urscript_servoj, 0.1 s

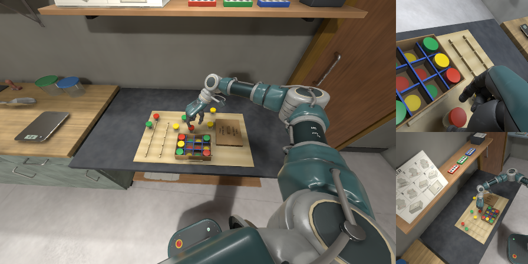R joints 79 50 -91 79 121 -66 -74, 554 -178 93, -1 0 -100, -3 100 0, 23, tips 15 20 125, 15 74 126, 6 43 74, -10 40 66, -21 39 59. Torso joints 714. Base. Head -21 52. Camera 124 -31 609, 57 -22 -79, -36 -93 0
servoj([1.3830, 0.8814, -1.5932, 1.3793, 2.1162, -1.1451, -1.2921])
rq_move(193)
set_thumb([0.015, 0.020, 0.125])
set_index([0.015, 0.074, 0.126])
set_middle([0.006, 0.043, 0.074])
set_ring([-0.010, 0.040, 0.066])
set_little([-0.021, 0.039, 0.059])
set_torso([0.714])
set_base([0.000, 0.000, 0.0000])
set_head([-0.3669, 0.9063])

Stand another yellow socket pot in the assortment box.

servoj([1.3939, 0.9169, -1.6115, 1.3292, 2.1247, -1.0784, -1.2267])
rq_move(194)
set_base([0.000, 0.000, -0.0001])
